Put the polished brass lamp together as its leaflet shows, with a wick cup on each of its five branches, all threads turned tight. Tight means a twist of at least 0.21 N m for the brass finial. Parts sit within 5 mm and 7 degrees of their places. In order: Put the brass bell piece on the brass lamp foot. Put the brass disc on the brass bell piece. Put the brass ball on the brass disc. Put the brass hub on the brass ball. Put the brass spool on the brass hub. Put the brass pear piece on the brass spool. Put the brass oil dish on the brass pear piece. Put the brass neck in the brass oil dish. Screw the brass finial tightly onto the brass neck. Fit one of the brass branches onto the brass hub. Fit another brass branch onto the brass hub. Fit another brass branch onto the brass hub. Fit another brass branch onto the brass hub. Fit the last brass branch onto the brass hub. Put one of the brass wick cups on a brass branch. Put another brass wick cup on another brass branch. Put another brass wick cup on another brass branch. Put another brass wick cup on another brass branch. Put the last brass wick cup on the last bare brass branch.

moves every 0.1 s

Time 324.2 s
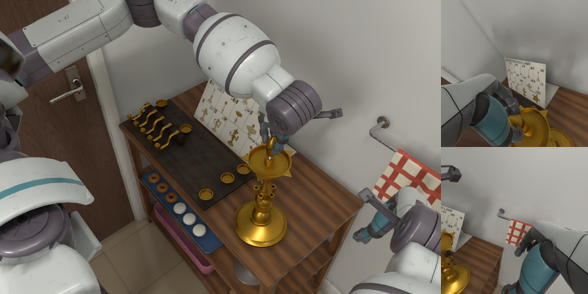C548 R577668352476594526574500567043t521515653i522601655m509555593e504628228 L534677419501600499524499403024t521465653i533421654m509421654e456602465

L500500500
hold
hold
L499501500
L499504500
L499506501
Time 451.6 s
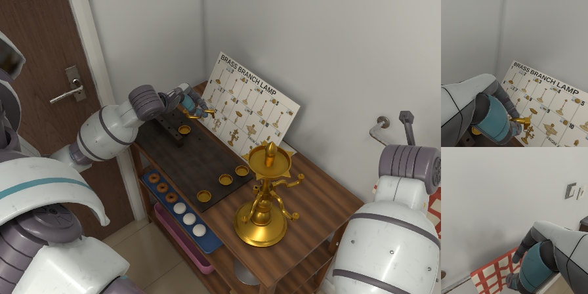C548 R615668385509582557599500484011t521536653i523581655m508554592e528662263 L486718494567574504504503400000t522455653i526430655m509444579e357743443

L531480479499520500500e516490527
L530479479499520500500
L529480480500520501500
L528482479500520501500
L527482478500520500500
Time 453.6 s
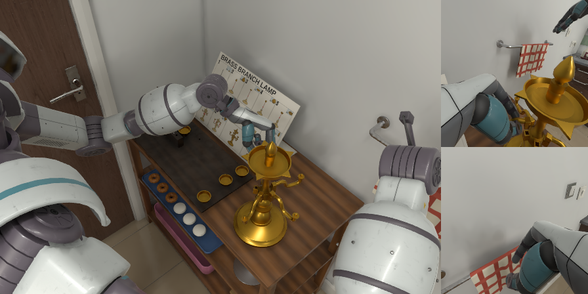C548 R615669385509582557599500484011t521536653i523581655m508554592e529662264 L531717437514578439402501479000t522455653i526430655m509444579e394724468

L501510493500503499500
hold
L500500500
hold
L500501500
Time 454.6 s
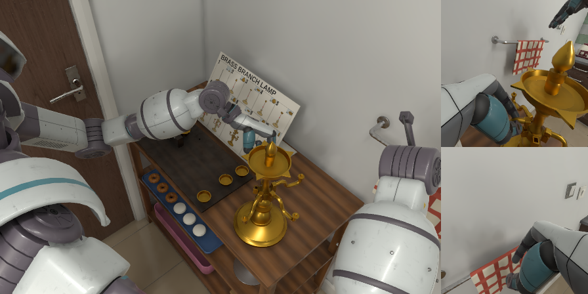C548 R615668385509582557599500484011t521536653i523581655m508554592e529662263 L532721436513578439402502481000t522455653i526430655m509444579e394725467

Lt508473489
hold
L500500499
L500502499
L500504500
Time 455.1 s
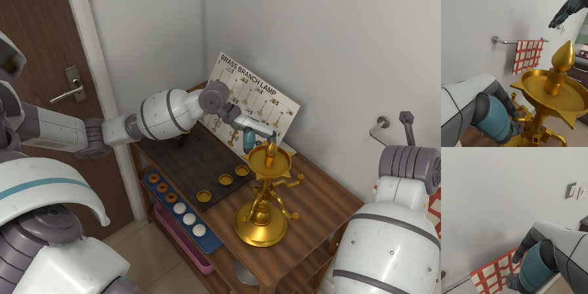C548 R615668385509582557599500484011t521536653i523581655m508554592e529662263 L532721435513578439402502481000t525455653i526430655m509444579e394725466

L500505500
hold
L500501500t504473489
hold
hold
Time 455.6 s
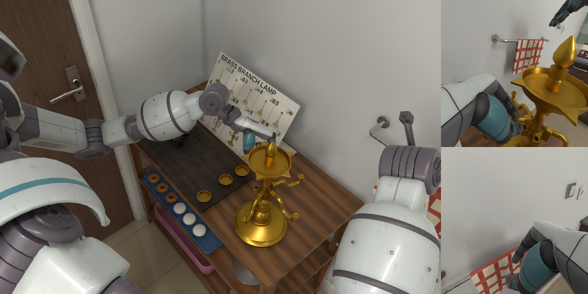C548 R615668385509582557599500484011t521536653i523581655m508554592e529662263 L532723435513578439402502481000t525455653i526430655m509444579e393725466

L499497500504501499500
L499494499508502498500
L499492498510503497500
L499494498510503497500
L499497499507502498500
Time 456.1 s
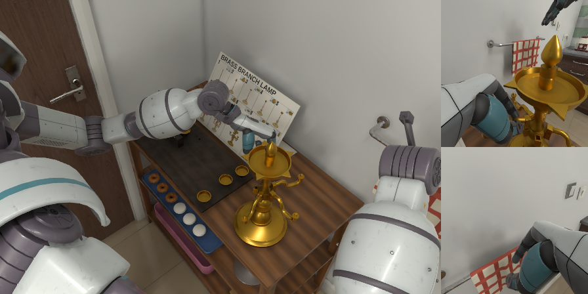C548 R615668385509582557599500484011t521536653i523581655m508554592e529662263 L531721435514585449401508486000t525455653i526430655m509444579e394723469

hold
hold
hold
L501500500
L502502501
L501504501
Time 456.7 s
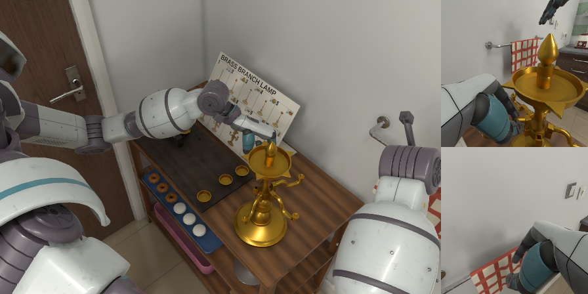C548 R615668385509582557599500484011t521536653i523581655m508554592e529662263 L532721435514586451401509486000t525455653i526430655m509444579e394723469

L500504501t503474490
L500504500
hold
hold
hold
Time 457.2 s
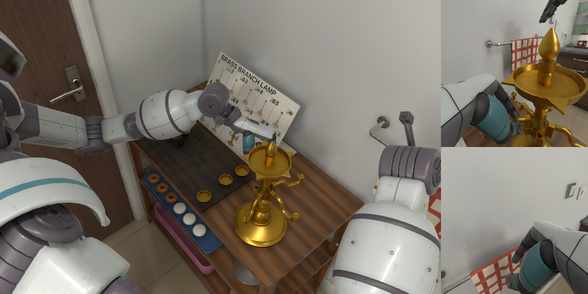C548 R615668385509582557599500484011t521536653i523581655m508554592e529662263 L532722435514586451401509487000t524455653i526430655m509444579e394724468

hold
L500502501
L500504501
L499505500
hold
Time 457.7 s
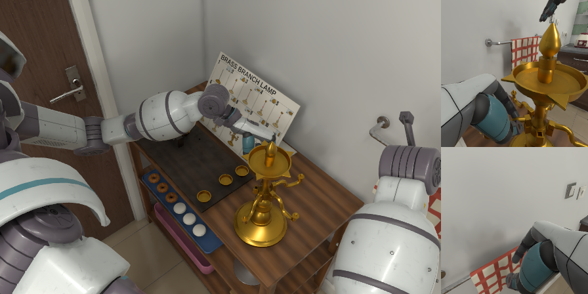C548 R615668385509582557599500484011t521536653i523581655m508554592e529662263 L531724435514586451401509487000t524455653i526430655m509444579e393724468

L500501500
hold
hold
L500500501
L500503501
L499505500
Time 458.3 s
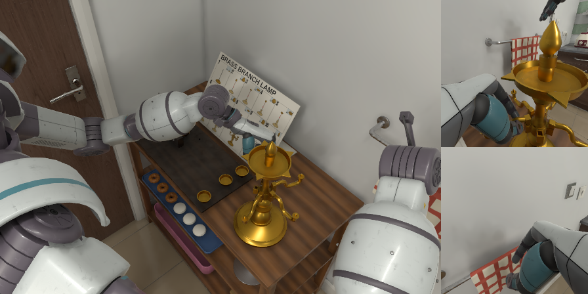C548 R615668385509582557599500484011t521536653i523581655m508554592e529662263 L532725436514586451401509486000t524455653i526430655m509444579e393724468

L499506500t502474490
L500505501
L500503501
hold
hold
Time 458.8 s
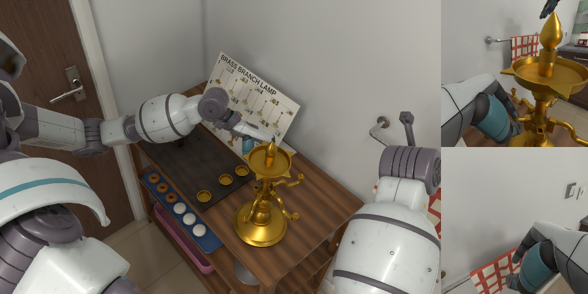C548 R615668385509582557599500484011t521536653i523581655m508554592e529662263 L531727435514586451401509486000t524455653i526430655m509444579e392725467

Lt502479492i503522491
Lt501492497i501509497
Lt500501500i499500500
L500500500i499499500
hold
Lt500500499i500500499
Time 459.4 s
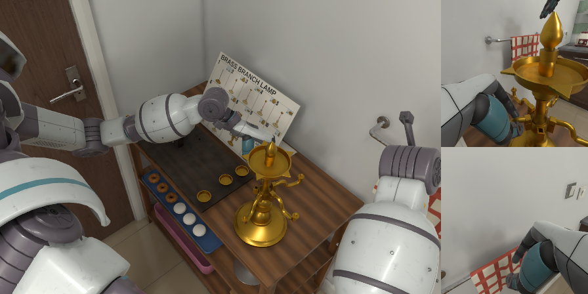C548 R615668385509582557599500484011t521536653i523581655m508554592e529662263 L531727436514586451401509486002t524457653i526427655m509444579e392725467

Lt500502500i499498500
Lt499506500i498493499m500501503
Lt499507501i498492500m500502508
Lt498504500i498495500m500502509
L500499500m500500509
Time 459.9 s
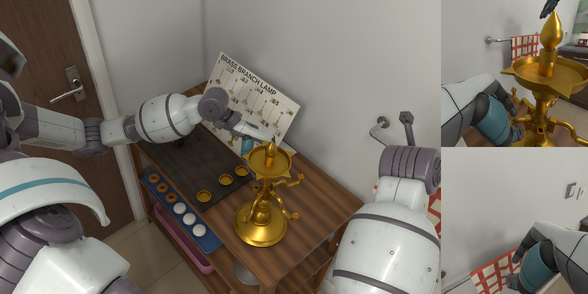C548 R615668385509582557599500484011t521536653i523581655m508554592e529662263 L531727436514586451401509486011t522464653i523420655m509446587e392725467

L499492503t499500500
L497484507500499500500
L492484511500496500500m499500502
L486490512499492501500
L480498513498488501500
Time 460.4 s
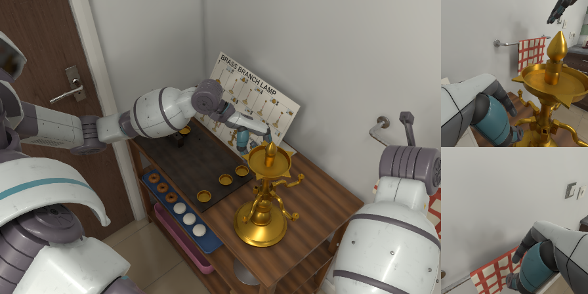C548 R615669385509582557599500484011t521536653i523581655m508554592e529662263 L527721440518586451403508478011t522464653i523420655m508446592e389724470

L476504513498484500500m500500501
L473509512498482500500
L473511512498481500500
L475510512498481500500
L475511512498481500500
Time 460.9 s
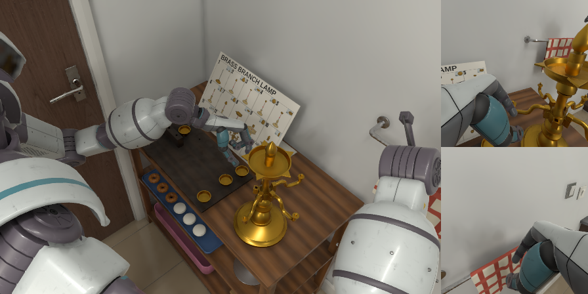C548 R615668385509582557599500484011t521536653i523581655m508554592e528662263 L514725447534583457416507447011t522464653i523420655m508446593e372733463

L476510512498482499500
L476511512499482499500
L476511512499481500500
L476511512498481500500
L476510512498481499500
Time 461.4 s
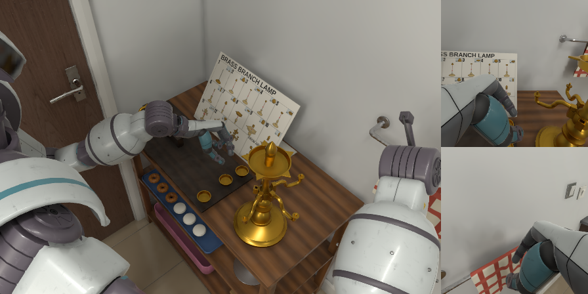C548 R615668385509582557599500484011t521536653i523581655m508554592e529662263 L501731455548581468438505421011t522464653i523420655m508446593e357741448

L476511513499481499500
L476511513499481499500
L476511514499481499500
L476511514499481499500e484508466
L475511515500481499500e485507466
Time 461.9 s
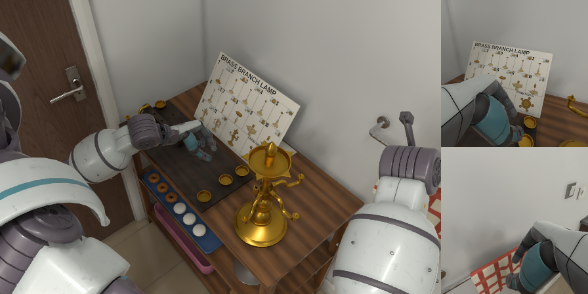C548 R615668385509582557599500484011t521536653i523581655m508554592e529662263 L489736463559579484469504405011t522464653i523420655m508446593e347746430

L475511516500481499500e488506464
L475512517499481499500e490505464
L475512517499481498500e489503471
L473513519500480499500e485500487
L473513521500480499500e486499489
